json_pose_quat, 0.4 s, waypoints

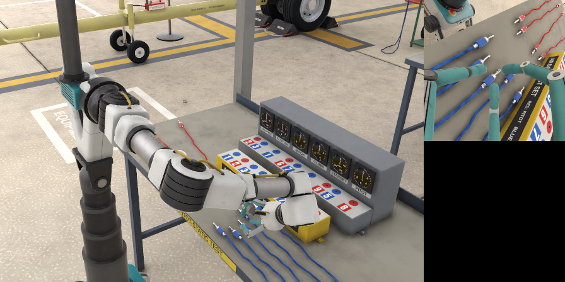R 332 -422 82, 0 77 -64, 85 34 41, 27, tips 0 -20 200, 17 10 199, -17 9 200. Base. Camera -407 -1311 1020, 49 72 -49, 83 -56 1
{"arm": {"position": [0.332, -0.422, 0.082], "rotation": [0.207, -0.437, -0.792, -0.373], "gripper": 0.027, "thumb": [0.000, -0.020, 0.200], "index": [0.017, 0.010, 0.199], "middle": [-0.017, 0.009, 0.200]}, "base": [0.000, 0.000, 0.000]}

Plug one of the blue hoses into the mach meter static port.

{"arm": {"position": [0.328, -0.442, 0.053], "rotation": [0.217, -0.455, -0.774, -0.383], "index": [0.017, 0.010, 0.200], "middle": [-0.017, 0.010, 0.200]}}
